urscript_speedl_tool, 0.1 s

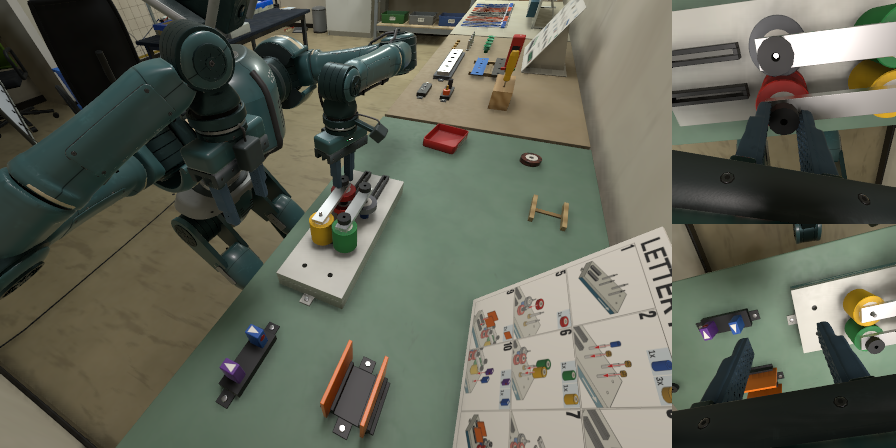R -154 300 361, 0 100 1, 43 -1 90, 62. L -3 406 560, 0 100 0, -71 0 -70, 26. Base. Camera 542, -3 70 71, 100 5 0

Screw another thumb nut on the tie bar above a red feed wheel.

speedl(in_tool([0.000, 0.000, 0.000, 0.00, 0.00, 0.00]), a=5) # right
rq_move(112) # right
speedl(in_tool([-0.003, -0.004, 0.001, 0.00, 0.00, 2.15]), a=5) # left
rq_move(254) # left
set_base([0.000, 0.000, 0.00])
